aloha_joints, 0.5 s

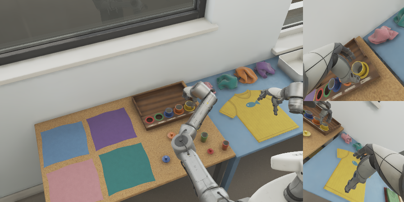R joints 41 71 -13 136 67 -99 58, 549 -331 207, 0 0 -100, 100 0 0, 104, tips 9 -10 133, 25 112 135, 7 113 135, -11 113 131. L joints 79 16 -58 60 42 -76 58, 836 -23 86, 0 0 -100, -100 0 0, 60, tips 12 -13 134, 26 -90 136, 7 -89 135, -11 -44 71. Torso joints 572. Base. Camera -161 619 1338, 64 -25 -73, -38 -93 -2
[1.374, 0.273, -1.014, 1.053, 0.725, -1.328, 1.012, 0.58, 0.012, -0.013, 0.134, 0.026, -0.090, 0.136, 0.007, -0.089, 0.135, -0.011, -0.044, 0.071, 0.717, 1.239, -0.223, 2.373, 1.174, -1.736, 1.018, 1.00, 0.009, -0.010, 0.133, 0.025, 0.112, 0.135, 0.007, 0.113, 0.135, -0.011, 0.113, 0.131, 0.572, 0.000, 0.000, 0.000]

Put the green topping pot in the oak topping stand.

[1.286, 0.403, -0.986, 1.485, 0.696, -1.553, 1.174, 0.60, 0.012, -0.011, 0.134, 0.026, -0.090, 0.136, 0.006, -0.090, 0.135, -0.011, -0.044, 0.071, 0.716, 1.239, -0.223, 2.373, 1.174, -1.736, 1.018, 1.00, 0.009, -0.010, 0.133, 0.025, 0.112, 0.135, 0.007, 0.113, 0.135, -0.011, 0.113, 0.131, 0.572, 0.000, 0.000, 0.000]
